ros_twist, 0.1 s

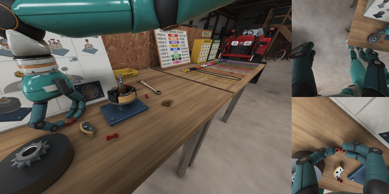R 479 -61 8, 0 0 -100, 48 -88 0, 19, tips 0 -20 129, 12 12 129, -12 20 132. L 445 356 425, 0 0 -100, 0 -100 0, 126, tips 0 75 145, 12 -74 147, -12 -74 147. Base. Head -46 30. Camera 171 -65 211, 60 -62 -50, -72 -70 0

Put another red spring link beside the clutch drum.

right_twist: {linear: {x: 0.012, y: -0.093, z: 0.123}, angular: {x: 0.00, y: 0.00, z: 1.21}}
right_gripper: {position: 0.028}
right_thumb: {thumb_x: 0.000, thumb_y: -0.024, thumb_z: -0.003}
right_index: {index_x: 0.000, index_y: 0.053, index_z: 0.000}
right_middle: {middle_x: 0.000, middle_y: 0.021, middle_z: -0.010}
left_twist: {linear: {x: 0.000, y: 0.000, z: 0.000}, angular: {x: 0.00, y: 0.00, z: 0.00}}
left_gripper: {position: 0.126}
left_thumb: {thumb_x: 0.000, thumb_y: 0.000, thumb_z: 0.000}
left_index: {index_x: 0.000, index_y: 0.000, index_z: 0.000}
left_middle: {middle_x: 0.000, middle_y: 0.000, middle_z: 0.000}
cmd_vel: {linear: {x: 0.000, y: 0.000}, angular: {z: 0.00}}
head: {pan: 0.00, tilt: 0.00}
